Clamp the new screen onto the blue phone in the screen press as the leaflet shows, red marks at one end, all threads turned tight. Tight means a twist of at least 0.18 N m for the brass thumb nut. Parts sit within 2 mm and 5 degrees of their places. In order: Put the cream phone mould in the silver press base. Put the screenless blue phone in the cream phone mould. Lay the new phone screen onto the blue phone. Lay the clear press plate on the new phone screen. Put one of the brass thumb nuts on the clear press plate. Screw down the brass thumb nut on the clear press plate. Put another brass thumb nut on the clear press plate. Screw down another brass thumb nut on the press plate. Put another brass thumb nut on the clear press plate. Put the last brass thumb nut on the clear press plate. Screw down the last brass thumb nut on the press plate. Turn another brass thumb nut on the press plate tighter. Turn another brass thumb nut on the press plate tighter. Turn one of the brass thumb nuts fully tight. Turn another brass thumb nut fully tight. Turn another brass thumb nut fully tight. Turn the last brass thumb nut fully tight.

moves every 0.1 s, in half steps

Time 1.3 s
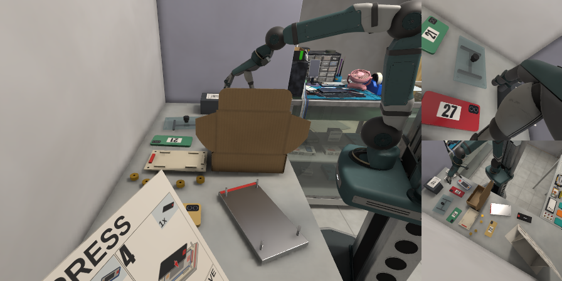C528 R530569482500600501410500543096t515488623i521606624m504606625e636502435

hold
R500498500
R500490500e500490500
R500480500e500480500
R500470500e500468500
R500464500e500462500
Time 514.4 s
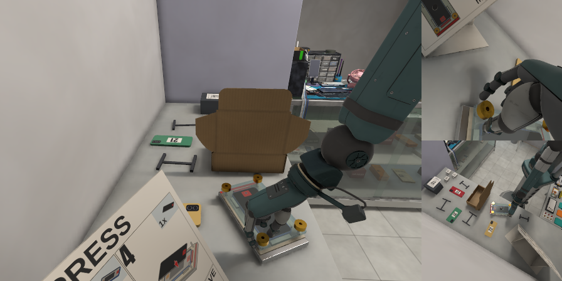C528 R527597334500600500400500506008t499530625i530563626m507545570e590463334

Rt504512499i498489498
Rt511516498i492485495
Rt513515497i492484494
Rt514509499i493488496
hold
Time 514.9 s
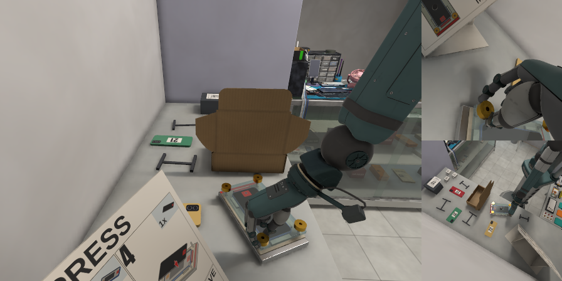C528 R527597334500600500400500506000t501537624i527559626m507545570e590464334

Rt515509498i493488495
Rt516511497i494487494
Rt516511496i494487494
Rt516512496i495487494
Ri496487495
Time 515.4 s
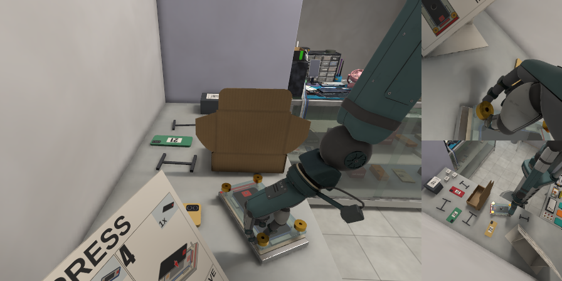C528 R526597334500600500400500505003t502535623i519561625m507545570e590464335

Rt517513496
Ri499486495
Rt513507499i499491497
Rt512497501i498501499
Rt512491502i499508500
Ri499507500
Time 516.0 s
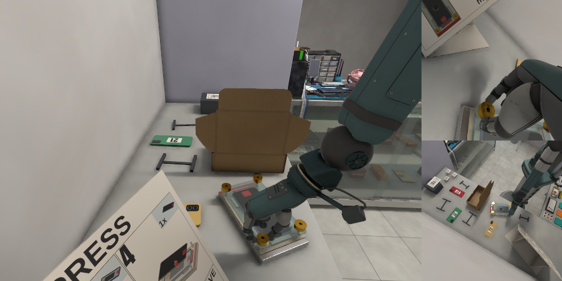C528 R527597334500600500400500505013t510527624i516566625m507545570e590464334

hold
hold
hold
hold
R501500503t501500500m500500502
R500500500m499500502
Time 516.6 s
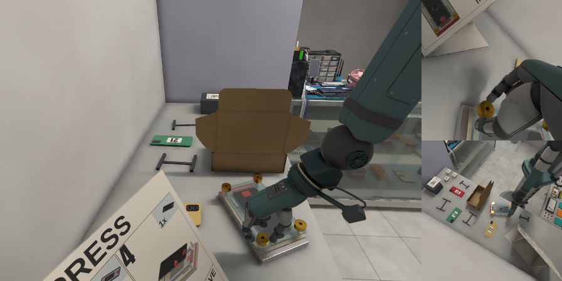C528 R527597334500600500400500506016t514525624i515569625m507545570e590463335

R500500500m499500502
R500486500t501496500i500503500m500500502
R501462503m500500502
R501452522500504500500
R499460551500512500500t500499500m500499501
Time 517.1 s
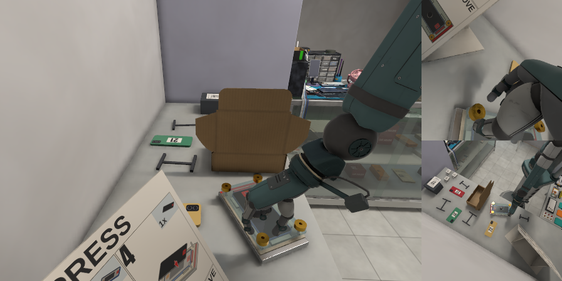C528 R527591336500600500400500507021t515522624i515572625m506545573e595459335

R498478576500518500500m500499501
R500490589500520500500
R503498591500520500500
R508500590500520500500
R513500590501520498500
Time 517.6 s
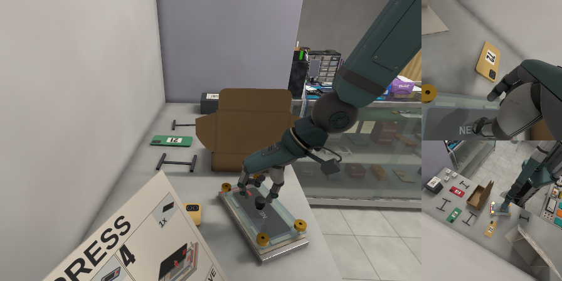C528 R527588357500600500403500524021t515522624i515572625m506544574e597458344

R516500592501520498500
R519500591500520500500
R520502590502520501500
R520514578502516501500
R517532560500512500500
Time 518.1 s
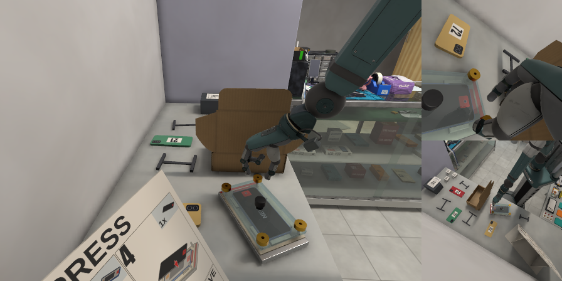C528 R532589378500600500408500540021t515522624i515572625m506544574e599460353

R512540538500508500500
R507538519
R503526507
hold
hold
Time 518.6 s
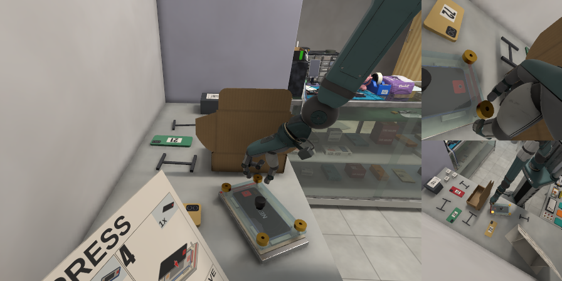C528 R533597383500600500410500543021t515522624i515572625m506544574e595465358

hold
hold
Rt500505500i500497500
hold
Rt500505500i500497500
Rt500505500i500497500
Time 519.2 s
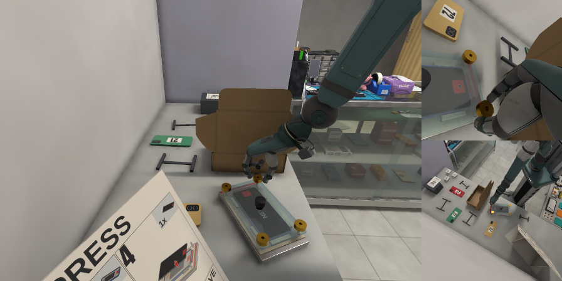C528 R533597383500600500410500543015t515526624i516569625m506544574e595465358

Rt500504500i500497500
R500500500t500499500i500497500
Ri499497500
Ri500497500
Ri500496501
Ri500496500
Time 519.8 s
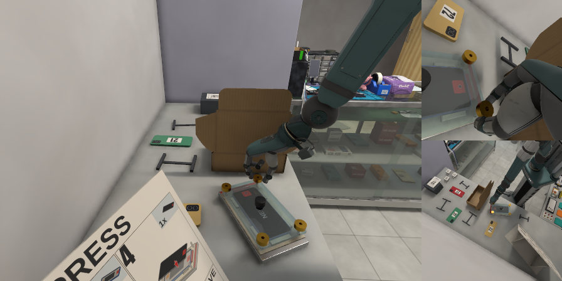C528 R533597383500600500410500543013t515526625i515564626m506544574e595465358

Rt500502500i500499500
Rt501507499i501495498m500500499
Rt501510497i501492497m500500497
Rt501508498i501493498
Rt500508498i501492498m500500497
Rm500500497
Rm500500497
Rm500500497
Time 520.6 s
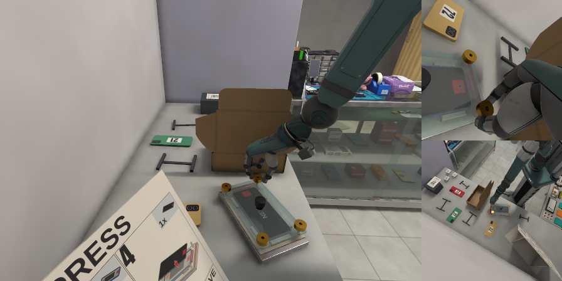C528 R533597383500600500410500543010t515528624i516563625m506544569e595465358

Rt500509498i501491498m500500497
Rm500500497
Rm500500497
Rt500510498i501490497m500500497
hold
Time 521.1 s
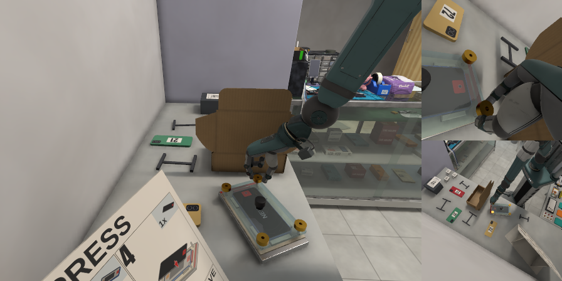C528 R533597383500600500410500543010t515528624i515563625m507544564e595465358

Ri502490497m500501498
hold
Rt501511497i502489497
hold
Rt500512497
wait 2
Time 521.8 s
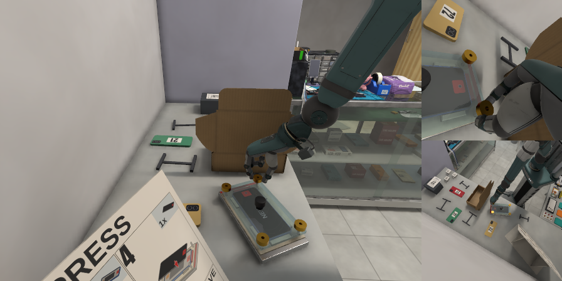C528 R533597383500600500410500543010t515528624i516563625m507545563e595465358

Rt501508498i501492498m500500501
Rt500496500i500504500m500500502
Rt499495500i502505500m500500503
Rt493497500i506503500m500500503
Rt488502500i512498500
Rt485506500i513494500m500500502
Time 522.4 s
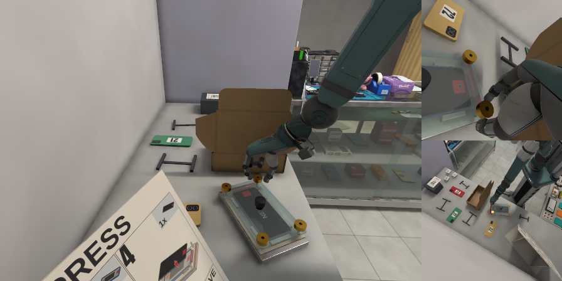C528 R533597383500600500410500543016t511524624i520567626m507545566e595465358

Rt490508500i510492500
Rt499510500i501490499m500500502
Rt508514499i494486497
Rt513516497i491484494
Rt514510499i493487496
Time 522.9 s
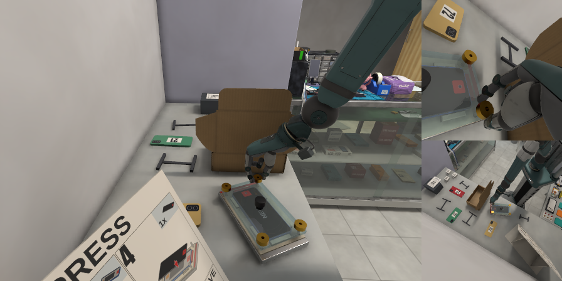C528 R533597383500600500410500543001t502535625i529557626m507545568e595465358

Rt513509498i493488495
Rt513510498m500500501
Rt513511497i493487494
Rt514513496
Rt514514495i494486494
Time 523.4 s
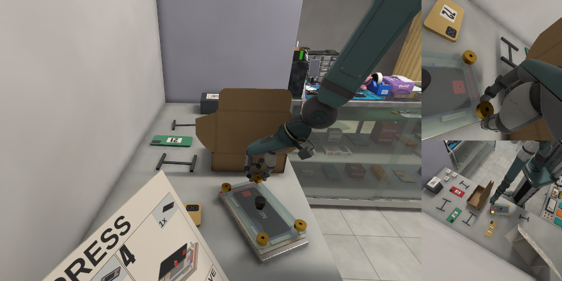C528 R533597383500600500410500543006t507531625i524561626m507545569e595465358

Rt513516494
Rt512517494i496484493
Ri498483494
Rt504499500i497501500
Rt502496500i498504500
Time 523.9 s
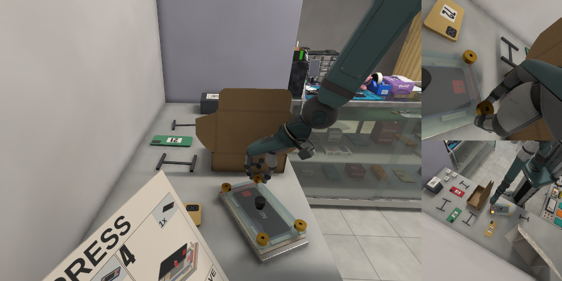C528 R533597383500600500410500543010t517528625i516563626m507545569e595465358

Rt500495500i499505500
Rt495497499i503503499
Rt489500500i510500500
Rt484505500i514495500
Rt486507500i513493500
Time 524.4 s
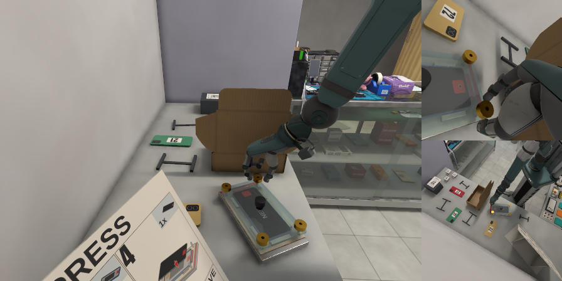C528 R533597383500600500410500543015t507525625i524566626m507545569e595465358

Rt495510500i506491499
Rt505513499i497488497
Rt512516498i492484495
Rt514510499
Ri493487496
